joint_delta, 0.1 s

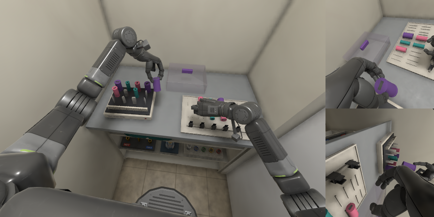R joints 24 30 -28 106 57 -57 -86, 511 -113 125, 76 7 -65, -15 99 -7, 40, tips 15 19 124, 24 74 125, 6 75 125, -10 40 65, -22 39 60. L joints 62 21 -34 66 65 -87 -5, 580 130 218, -28 -17 -94, -79 60 13, 30, tips 15 -24 124, 24 -69 125, 6 -70 125, -10 -43 56, -22 -41 51. Torso joints 397. Base. Head 9 51. Camera 67 12 642, 62 10 -78, 16 -99 0

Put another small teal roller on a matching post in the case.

R535522523419577451516499t500500500i500500500m500500500r500500500l501500500 L483525488543460545467485t502476492i498513497m500512496r500500500l501501501 B500500500 E499500
